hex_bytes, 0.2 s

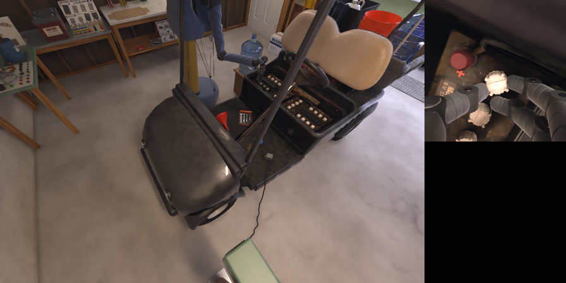R 556 1289 1826, -1 100 0, 59 0 81, 12, tips 0 -20 176, 15 24 178, -15 4 171. Base. Camera 1822, 0 81 59, 100 0 0

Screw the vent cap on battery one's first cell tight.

8017E98017E47FAAADFFF8007D681480083481480081F80D800800800
